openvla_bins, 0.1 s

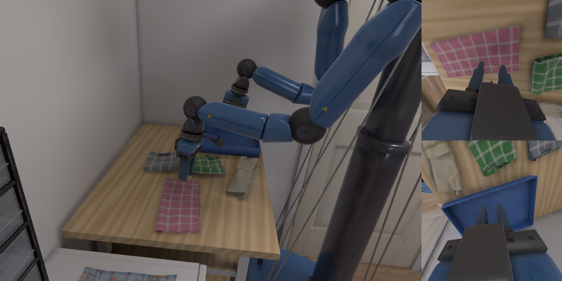R 72 -79 1146, -29 86 42, -95 -32 0, 24. L -82 109 911, -16 92 36, 31 -30 90, 35. Base. Camera 583, 6 -90 -44

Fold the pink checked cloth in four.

130 125 133 128 128 127 65 125 128 136 130 119 122 95 128 128 128
